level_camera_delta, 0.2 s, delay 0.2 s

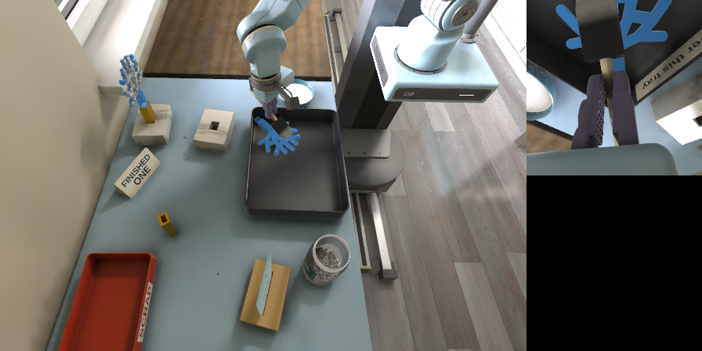R 23 538 505, 12 99 -9, -65 0 -76, 9. Base. Camera 614, 1 86 51, 100 -1 0

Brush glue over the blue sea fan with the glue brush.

R493512509503495504491
